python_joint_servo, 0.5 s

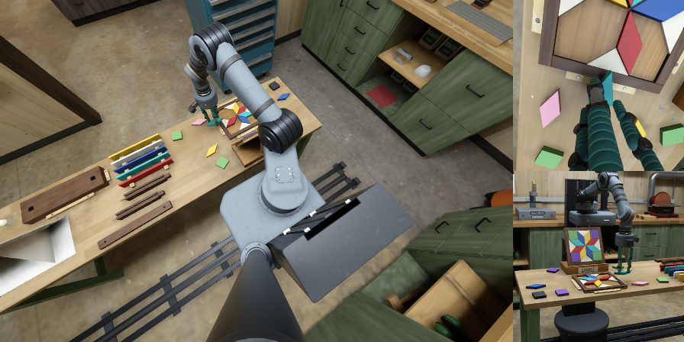R joints 27 -40 59 84 -11 42 31, 622 22 65, 0 0 -100, -50 -86 0, 45. Torso joints 811. Base. Camera -12 139 839, 31 -19 -93, -52 -85 0
arm.servo_j([0.477, -0.693, 1.031, 1.470, -0.187, 0.742, 0.548])
arm.gripper.move(0.045)
torso.move(0.811)
base.move(0.000, 0.000, 0.000)

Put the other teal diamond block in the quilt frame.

arm.servo_j([0.516, -0.552, 1.083, 1.390, -0.201, 0.777, 0.723])
arm.gripper.move(0.039)
